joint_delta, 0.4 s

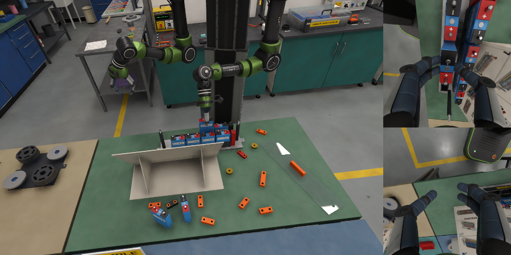R joints 32 -11 129 -24 -86 -146, 346 -441 266, 0 0 -100, -32 95 0, 39, tips 0 -29 146, 12 27 147, -12 27 147. L joints -52 -7 106 -36 -87 -109, 348 -17 147, -3 -1 -100, 93 37 -3, 20, tips 0 19 144, 12 -18 147, -12 -18 146. Torso joints 813. Base. Camera 1119 197 859, -68 -26 -69, -29 95 -7

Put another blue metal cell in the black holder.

R500500500500500500499t500500500i500500500m500500500 L502500490499506508485t500474488i500524489m500524489 B500500500
